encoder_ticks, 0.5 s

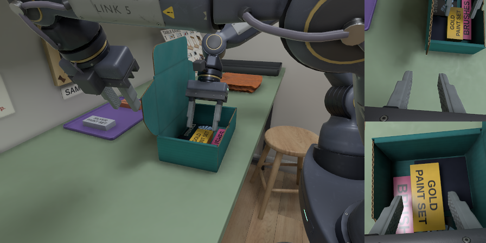R joints -13 26 3 100 10 50 -77, 458 -32 73, 4 50 -87, 100 -6 0, 62. L joints 0 36 6 51 8 95 -88, 561 169 209, -4 -51 -86, -100 6 1, 35. Torso joints 365. Base. Camera 318 533 371, 30 -85 -44, -95 -31 -4
1896,2343,2078,3181,2163,2619,1169,62,2052,2452,2113,2624,2136,3131,1046,35,365,0,0,2048

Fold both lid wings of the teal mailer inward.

1904,2247,2056,3085,2099,2831,1198,62,2052,2453,2113,2623,2136,3131,1046,35,365,0,0,2048
